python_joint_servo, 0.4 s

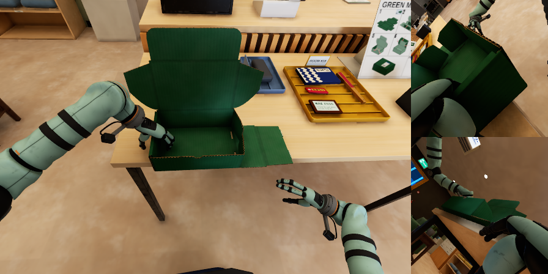R joints 2 18 27 76 153 -108 -70, 380 -314 689, 46 73 -50, 27 42 86, 81, tips 13 -9 104, 17 88 105, 3 88 105. L joints 64 38 -43 87 109 -94 -15, 532 80 799, 1 13 -99, 3 99 13, 60, tips 13 -3 104, 18 -76 105, 4 -76 105. Torso joints 168. Base. Head -8 39. Camera 189 -13 1275, 60 -11 -79, -14 -99 3
right.servo_j([0.043, 0.319, 0.465, 1.329, 2.675, -1.882, -1.222])
right.gripper.move(0.081)
right.move_thumb(0.013, -0.009, 0.104)
right.move_index(0.017, 0.088, 0.105)
right.move_middle(0.003, 0.088, 0.105)
left.servo_j([1.122, 0.660, -0.750, 1.513, 1.901, -1.638, -0.254])
left.gripper.move(0.060)
left.move_thumb(0.013, -0.003, 0.104)
left.move_index(0.018, -0.076, 0.105)
left.move_middle(0.004, -0.076, 0.105)
torso.move(0.168)
base.move(0.000, 0.000, 0.000)
head.move(-0.140, 0.689)

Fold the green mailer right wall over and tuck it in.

right.servo_j([0.050, 0.322, 0.461, 1.322, 2.662, -1.883, -1.226])
right.move_index(0.017, 0.088, 0.104)
left.servo_j([1.124, 0.652, -0.766, 1.498, 1.884, -1.645, -0.254])
left.gripper.move(0.061)
left.move_index(0.018, -0.067, 0.105)
left.move_middle(0.003, -0.087, 0.105)
base.move(0.000, 0.000, 0.001)
head.move(-0.138, 0.688)
